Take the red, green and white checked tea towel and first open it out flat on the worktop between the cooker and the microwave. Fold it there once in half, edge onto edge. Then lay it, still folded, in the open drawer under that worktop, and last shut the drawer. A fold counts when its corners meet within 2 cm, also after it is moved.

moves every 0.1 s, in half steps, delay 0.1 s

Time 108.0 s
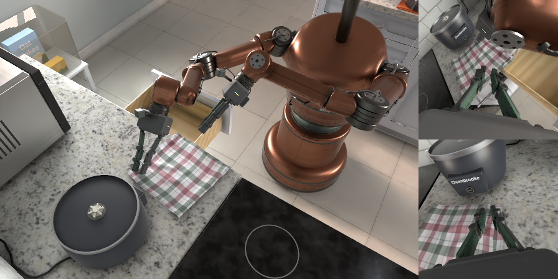C552 R440719393467560427409500541016e489719516 L492704423434561456497556583017e617683420

R490492485
R492480488
R497464500500498503500 L503500500499500498500
R506452513502496506500 L506498498496500498500
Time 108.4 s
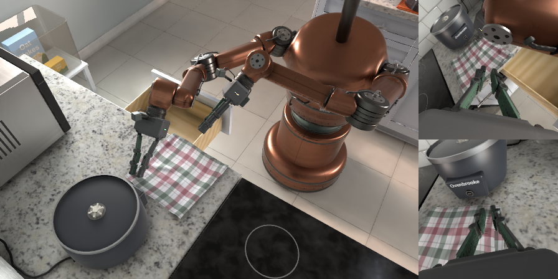C552 R438719390468561427409500541016e491717512 L492704423434561456497556583017e617683420

R514452532507490515500 L512500495493502495500
R523458549512484524500 L517502489489504493500
R529462559513478531500 L522504486485506492500
R533466566516476534500 L524504485484506490500
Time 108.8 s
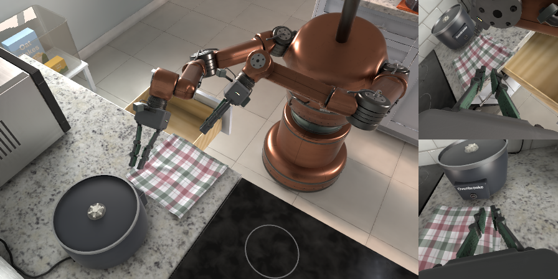C552 R440711394467560428407491536016e490714515 L494704422435561455499559581017e618683420

R532474565517474535500 L522504486484506490500
R532480562519474534500 L518504487485506492500
R532490556520474536500 L515504487485506492500
R533494551520474536500e485488560 L515504487488506492500
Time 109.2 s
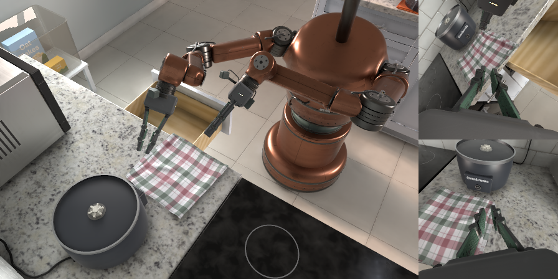C552 R445706405464560428407469520016e485713527 L497705419437560451506566575017e621682418

R533498548520476536500e487486556 L514504488488506492500
R532498546519476534500e490486556 L512504490488506492500e512488495
R533498548519476534500 L512504490488506492500
R532498546519474534500 L514504488489506491500
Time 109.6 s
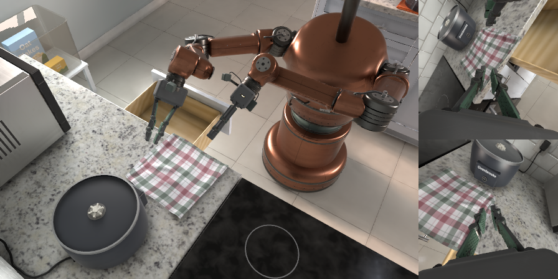C552 R451705414461560430415447502016e483711538 L500706417438559449512572569017e623681417

R533498548520476536500 L515504490489506491500
R530500545520476533500 L512506490489506491500
R526500536515480527500 L509504492489504493500
R519498526511486519500 L508502494493504495500
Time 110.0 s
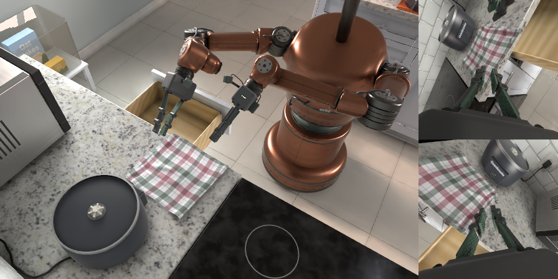C552 R456705423459559431430431483016e481709547 L502707415439559447518575563017e625679417

R512500514506492510500 L505500496496502498500
R505500506
hold
hold
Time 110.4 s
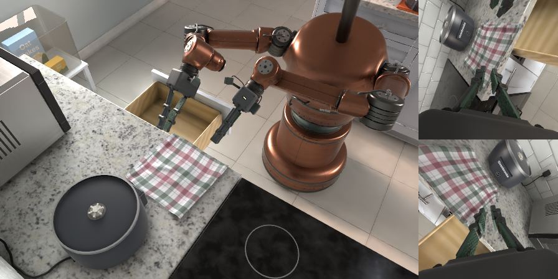C552 R459705426458559431438426475016e481708551 L503708414440559446521577560017e625679416

L501498502
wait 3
L500498503
hold
hold
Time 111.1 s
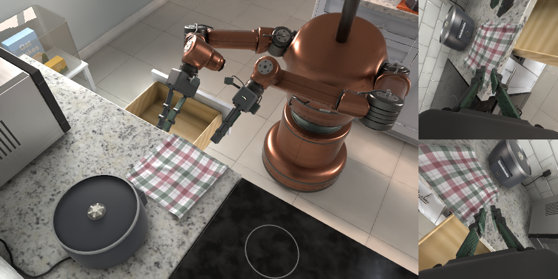C552 R459705426458559431437426475016e481708551 L503708414440559446521577560017e625679416

hold
R507504502503498503540 L503502497497502497540
R514510507504496507540 L505508493496504495540
R524522513507490515540 L508518488491508492540
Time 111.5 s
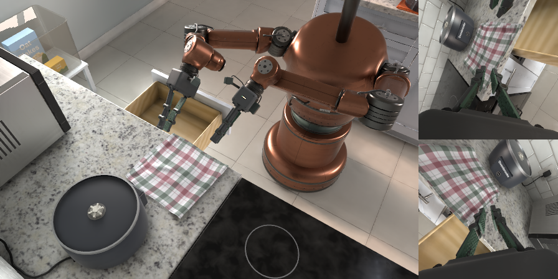C552 R459706426458559431438426474019e481708551 L503708414440559446522577560018e625679416

R533530520511486519538 L511526482485510489540
R544540523515482527500 L515536477481512484500
R548550525518480530500 L515540474479514484500
R544556520518482530500 L511546472481514484500
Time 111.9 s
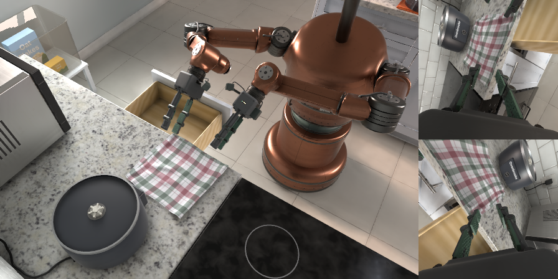C552 R465711430456558431451421464052e481709555 L505713411441558445531580551049e627680415

R534558513515484524500 L506550474484514487500
R520554504511490517500 L499548474489510491500
R510550499508494509500 L499548477492506494500e501518492
R505542496504496505500 L498540488
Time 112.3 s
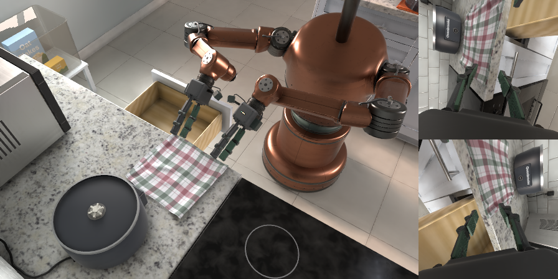C552 R471722432454557432466418454060e481711559 L505722406441558444541582541060e628684412

R502534499e499508508 L500534497
R503524503 L505522506
R505514509 L510516512
R508508509 L514510517
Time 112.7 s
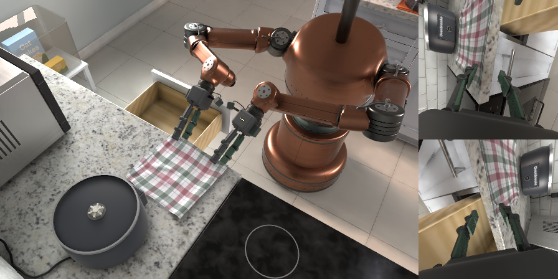C552 R471727432454557432468418452060e481713560 L505727406441557443542582539060e628686411

R508506509 L513506518
R506502508 L510502515
R505502506 L508502512
L505500506
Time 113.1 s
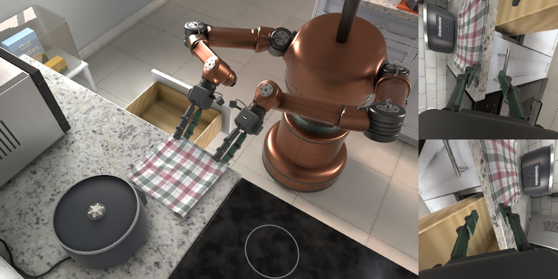C552 R472728433454557432468418452060e481712562 L507728409441557443541582539060e629687411

R501500502 L503500503
hold
hold
R500494500 L500494500
R499486498 L499486498
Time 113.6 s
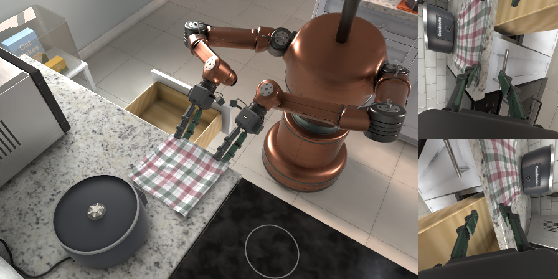C552 R472728433454557432468418452060e481712562 L508728409441557443541582539060e629686411

R495484491 L495484491
R491486487 L491484487
R491498487 L490498485
R494510490 L492510491
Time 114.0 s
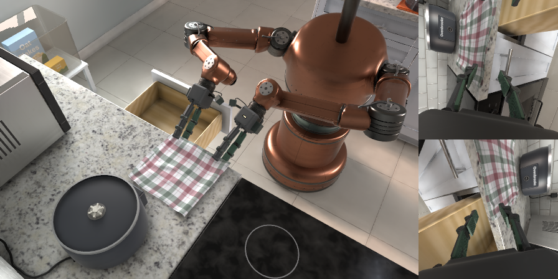C552 R471726432454558432468418452060e481712561 L507726407441557443542582540060e629686411

R498512494 L498514494
R500512500 L502512499
R504506507 L505506506
R509504513 L508502512
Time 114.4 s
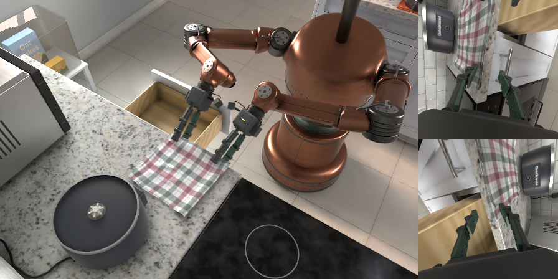C552 R471728431454558432468418452060e481713559 L506728407441557443542582540060e628687411

R510502515 L510502515
R510502512 L510502512
R506502508 L508500509
hold
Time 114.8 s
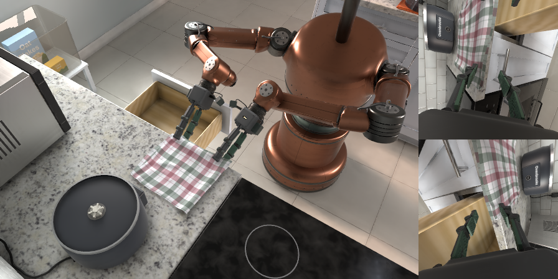C552 R472728433454557432468418453060e481713562 L508728409441557443541582539060e629687411

hold
hold
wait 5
R500496500500500500500 L500496500
R499492498496500501500 L499492498498498504500e498492504
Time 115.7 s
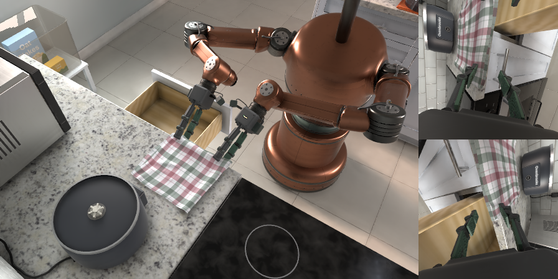C552 R472728433454557432468418453060e481713562 L508728409441557443541582539060e629687411

R496490495490500506500 L496488495493496511500
R495488494483500511500 L493488495487496519500
R495492491477500517500 L492492494484494524500
R494494490473500518500 L491498492482494528500
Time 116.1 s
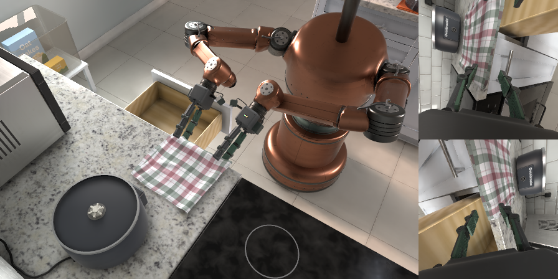C552 R472727433452550429472414458060e481713563 L507727409438550439535587536060e629687411

R495496491475500516500 L492498494485494526500
R498496494482500513500 L495498497488496520500
R500498497488500508500 L497496500492498512500
hold
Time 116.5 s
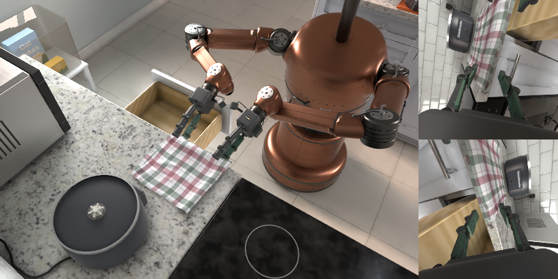C552 R471726431448536423480407470060e481719566 L506726407434536434521593530060e627692410

R500500500498500501500
hold
hold
R502480499503500497460 L499478498503500497460
R502464499506500495460 L499462498506500498460
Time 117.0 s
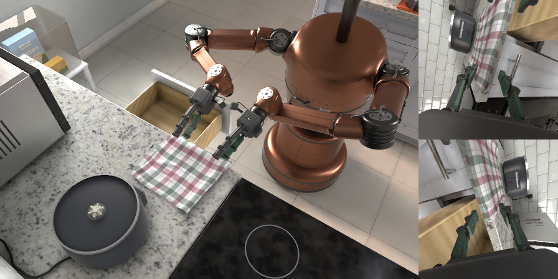C552 R471726431447534422481406472060e481720566 L505726407434534433519594528060e627693410

R502462499506500498460 L500460500506500498460
R501478502504500499460 L503482500503500497460
R500496500502500499460 L500496500502500499460
R498500501500500500465 L500500500500500500464
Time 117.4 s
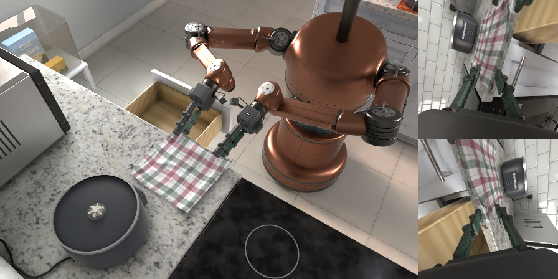C552 R471721431448537423479407469035e481716565 L505721407434537434521593531036e628690410

hold
R501498502
hold
hold
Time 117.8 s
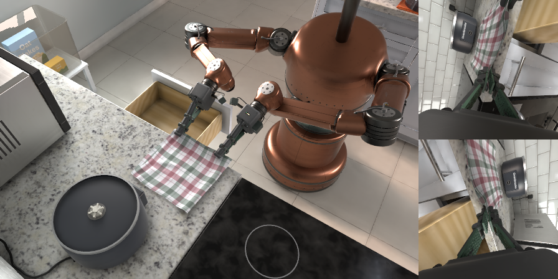C552 R471721431448537423479407469003e481716565 L505721407434537434521593531003e628690410

hold
R500492503503500497500 L500494500503500497500
R497486503506500495500 L498486501507502496500
R497472505512500492500 L497472505512502492500e502470509
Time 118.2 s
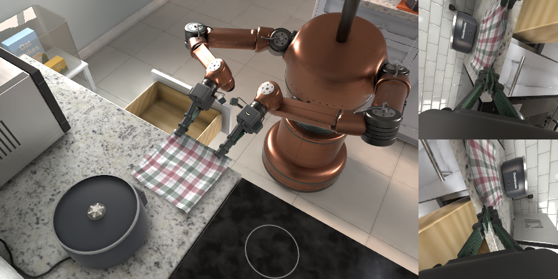C552 R470721431448538423479408468002e481716565 L505721407435537434521593531002e628690410

R495462510517500489500 L495462510518504490500e506460510
R492448515520500486500 L492448515522504489500
R485438523521500485500 L487438522522506489500
R477426535517500489500 L477426535519508492500
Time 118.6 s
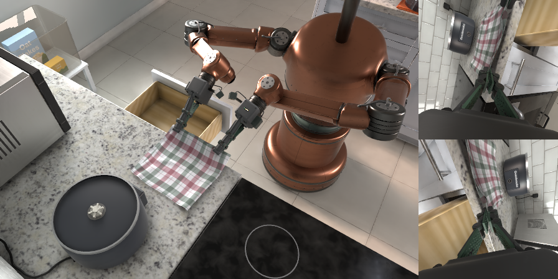C552 R469715432451547427473412461002e481710563 L504715408436547439527588540002e628684412

R469420547512500492500e510444521 L468420546515510495500
R458414559 L460414558510512502500
R454410566500500500500 L455410565505514509500
R449406570 L452408567502514512500
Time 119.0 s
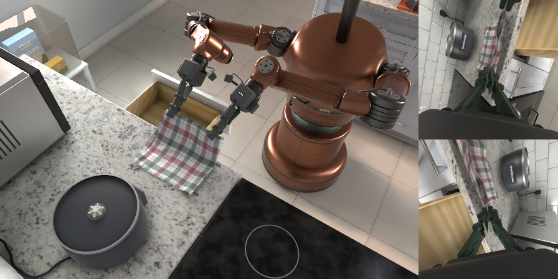C552 R464702440454556431468417454002e483701566 L499702416434555448532582547002e625677417

R449406570497500503500 L449406570501514510500e471464546
R448408571 L449408570502514509500
R450414574e518470543 L449414573502514509500
R448430578502500499500e519470544 L450432577506512508500
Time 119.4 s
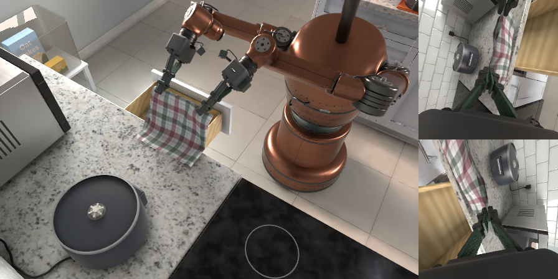C552 R454686452453555430469416455002e486695575 L490686428427551455531584545002e619671425

R448454584507500496500e519474544 L450454583511510504500
R445490589512500492500 L449488588517508499500
R445518592517502489500 L448518589520508496500
R454546584520502486500 L455548583522508492500
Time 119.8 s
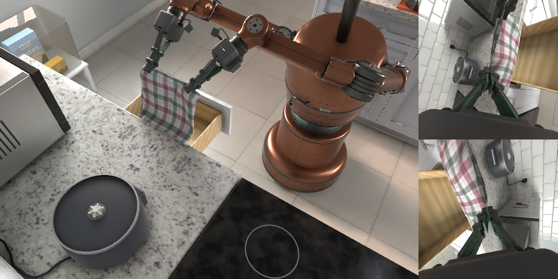C552 R445677466455558432468418452002e489690583 L480677442423552463533581548002e612668436

R467564573522500486500 L466566571523508491500
R482578552521500487500 L482578550522506492500
R492582531519500489500 L492582528520504493500
R490570503513502491500 L491570502515504495500
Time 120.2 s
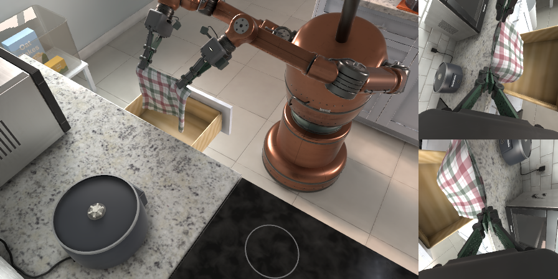C552 R438687480460569440462427443002e492688591 L473687455425561474539572557002e604673442

R481556474510500494500 L481556474510504497500e494532487
R457546437 L460544437506502498500e480532504
R439540407 L439540407e469538522
R430540397 L432540395e454544539
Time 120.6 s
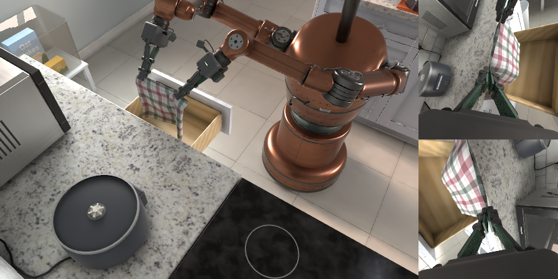C552 R434698477463574444458433438002e490691586 L470698452426564480542567561002e602679440

R434542398 L433542400e452546554
R466558448504502499500e484522445 L466556448503498497500e471538530
R508580509510502494500 L509580508511496491500
R540598563521502487500 L543602560517496483500
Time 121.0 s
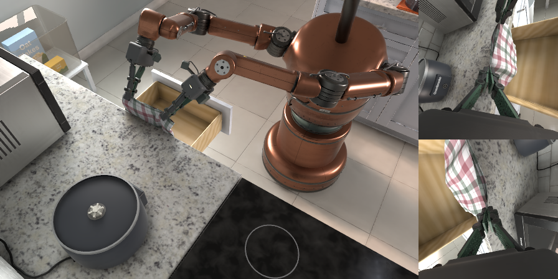C552 R423707460464576445458435437002e483699566 L459707436427566481543565563002e594687448

R557606585527500482500 L559608584523496475500
R561612587533500477500 L560612586527496469500
R559614584535500476500 L559612584530494467500e498526494
R557608583535500476500 L559608584528496468500e495526497
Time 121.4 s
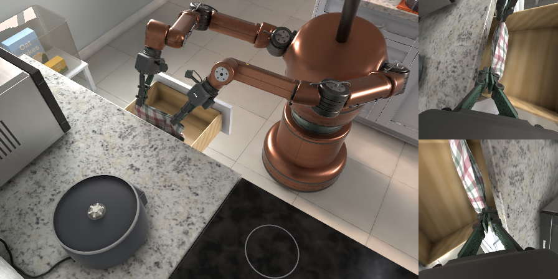C552 R431725472470585457452448430002e485698578 L467725448436576488548552571002e596692441

R558600580535500476500 L558600580529496470500
R555594577533500477500 L555594577528498471500
R551588572531500478500 L550588573527498469500
R546578566530500480500 L546580569523500472500
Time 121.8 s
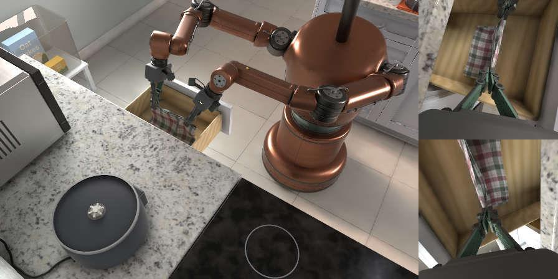C552 R441744486483595475446470421002e487698583 L476744462451587500553530579002e595698440

R542566561526500481500 L542568561520500475500
R536556551521500485500 L537554550517500480500
R529542541517500489500 L529542541513500484500e494516508
R523530530512500492500 L520528530509500489500
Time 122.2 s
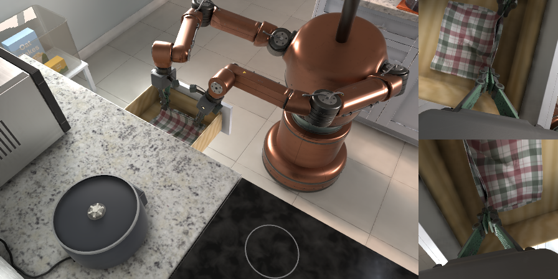C552 R448757497494599491444489418002e488698585 L484757473465593512556511582002e593704441

R517518520509500495500 L514518520505500493500
R509510511 L509510511505500496500
hold
hold
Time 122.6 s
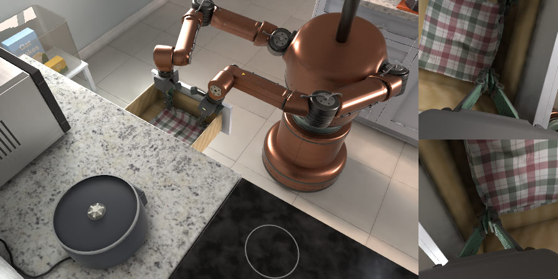C552 R451761501497600497443496418002e488698586 L486761477470594516556504583002e593706442

hold
hold
hold
R501498502500500500522 L501500502500500500523
L501498502
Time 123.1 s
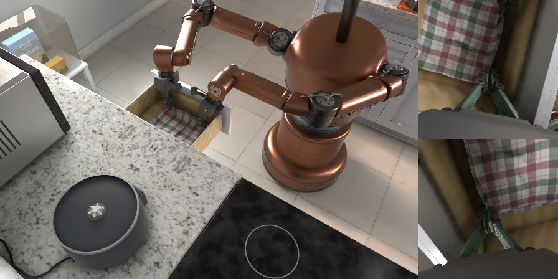C552 R451762502498600497443496418003e488698586 L487762478470594517556503583002e593706442

R501496502
hold
hold
hold
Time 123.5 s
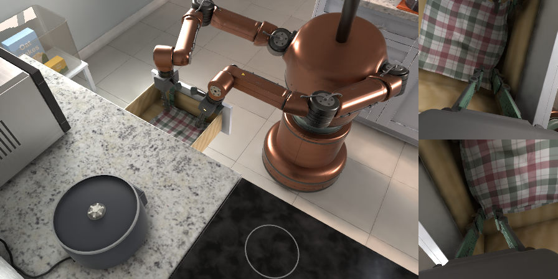C552 R451761502498600497443496418024e488698586 L487762478470594517556503583025e593706442

hold
R503496500 L503496500
R503492500 L504492502
R504488502 L504488502
R503480503 L501480502
R501468502 L501468502
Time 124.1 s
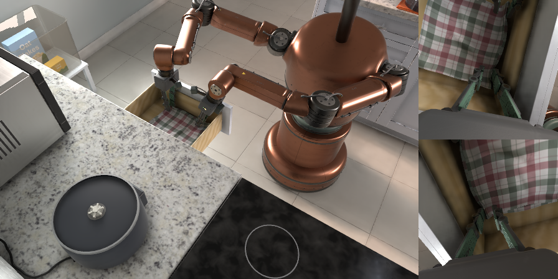C552 R451760502498600497443496418024e488698586 L487760478470594517556503583025e593705442

R500452500 L500452500
R500436497 L502436499
R500422497 L500422497
R500410497 L500410497e495448522
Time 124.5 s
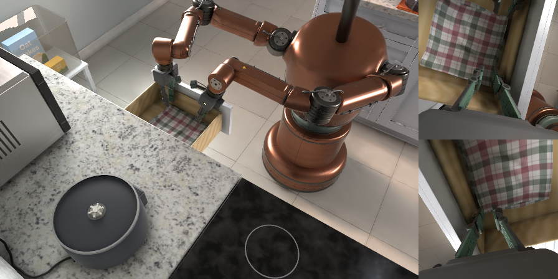C552 R451752502498600497443496418024e488697586 L487752478470594517556503583025e593702443

R499398496e495490475 L497400497e501440528
R499390496 L497388497
R499386496 L499384496
R500392497 L500392497
